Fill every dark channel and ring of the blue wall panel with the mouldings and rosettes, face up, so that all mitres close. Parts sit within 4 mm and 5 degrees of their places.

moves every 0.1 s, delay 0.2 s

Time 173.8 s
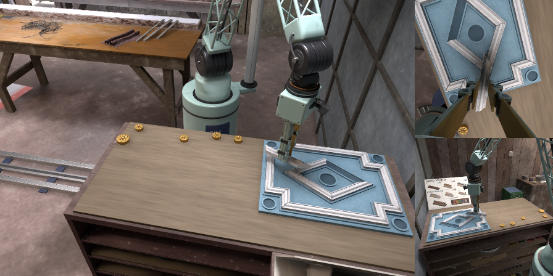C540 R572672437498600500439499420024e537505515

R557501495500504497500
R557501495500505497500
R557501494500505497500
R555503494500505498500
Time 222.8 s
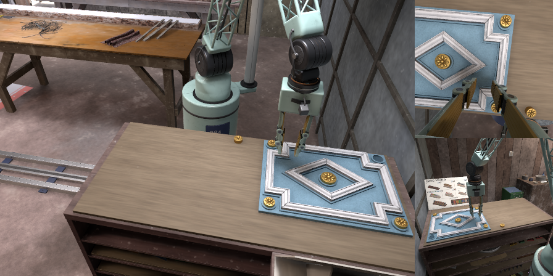C540 R569672448501600498403502525043e535501524

R455500539502501502500
R455500539502501502500
R456501538
R459505535502501502500
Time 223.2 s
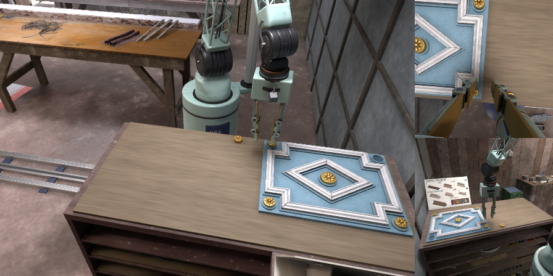C540 R553672463502600498404502526043e527498534

R464510531
R474517522501501502500
R485520512
R494516504
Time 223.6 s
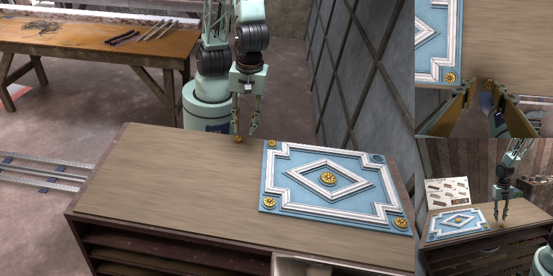C540 R537675477502600499404502527043e520495544

R498509501
R500503500
hold
hold
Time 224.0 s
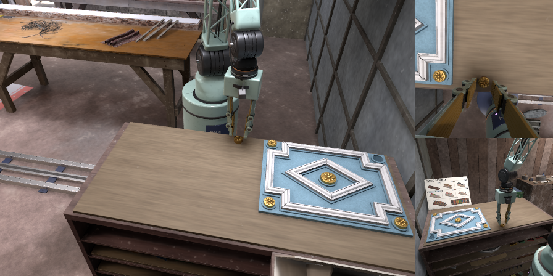C540 R535680479501600500404501528043e520495540

hold
R500505500
R501510500
R501513500
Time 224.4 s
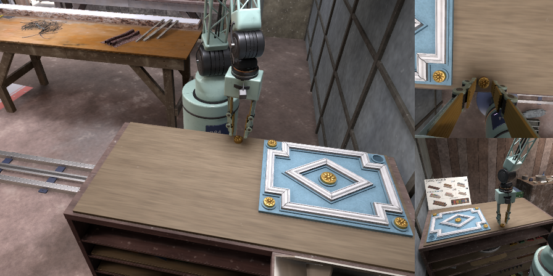C540 R535681479500600500404500528043e520496540

R500512500
R499509500
R500505500
R500502501
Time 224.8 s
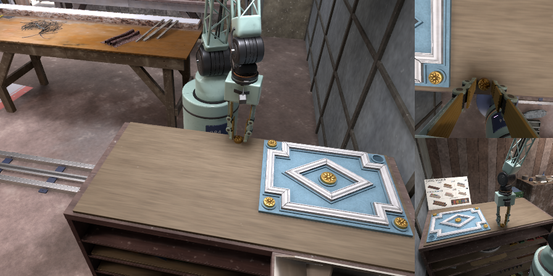C540 R535686479500600500404500528043e522497534

R500501500
hold
hold
R500500500500500500482
hold
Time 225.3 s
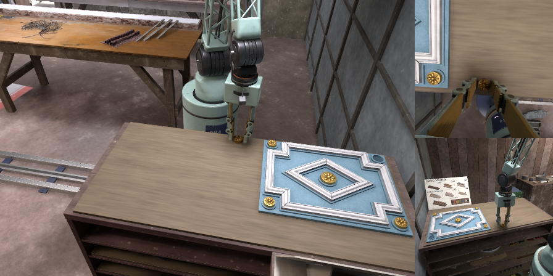C540 R535686479500600500404500528043e522497532

hold
hold
hold
hold
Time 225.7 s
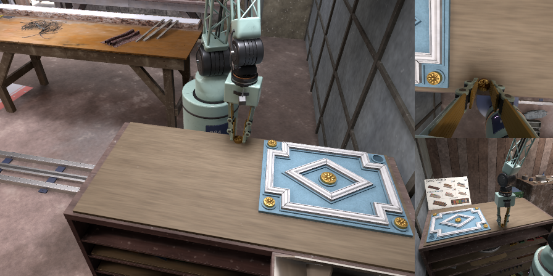C540 R535686479500600500404500528032e522497533

R500498500
R500494500
R501486500
R504477499
R514472497
R529473493
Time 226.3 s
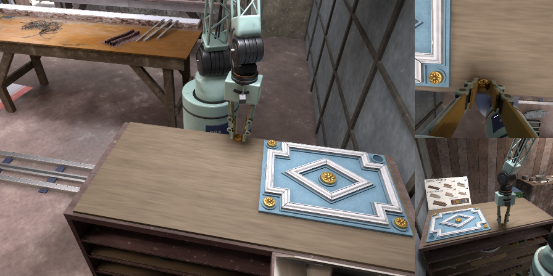C540 R535684479500600500404500528032e521497536

R543480490501499500500
R551488489
R555496488501498498500
R556500488
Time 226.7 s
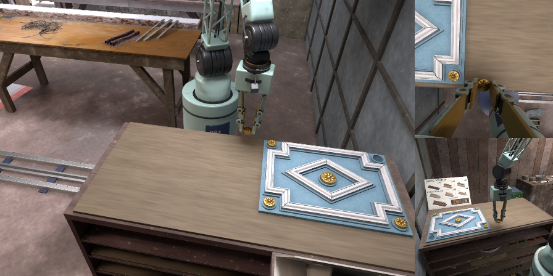C540 R545673476498600499404499528032e523495544

R556501488
R556500488500499497500
R556501487
R556501487500499497500
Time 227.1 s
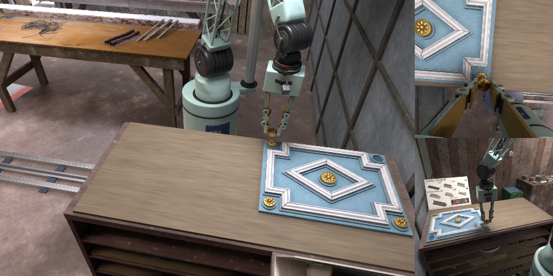C540 R567672471497600500403497526032e533497538

R556501487500499497500
R555501488500498497500
R556501488
R556501488
